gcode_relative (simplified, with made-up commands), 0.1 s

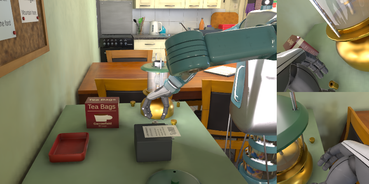R 431 -132 112, -11 55 -83, 92 -26 -30, 39, tips 15 18 124, 24 72 125, 6 72 125. L 448 114 49, 0 0 -100, -100 9 0, 37, tips 15 -21 124, 24 -73 125, 6 -73 125. Base. Camera 312 959 441, 23 -92 -32, -97 -24 0

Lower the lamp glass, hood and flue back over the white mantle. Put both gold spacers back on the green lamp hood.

T1 G91 G1 X-8.4 Y1.7 Z-9.4 A-5.4 B0.1 C-3.8 S30.3
T1 M100 (thumb) 1.3 8.9 -1.3
T1 M100 (index) -1.0 -5.2 -1.5
T1 M100 (middle) 0.0 -5.4 -1.5
T2 G91 G1 X0.0 Y0.0 Z0.0 A0.0 B0.0 C0.0 S37.6
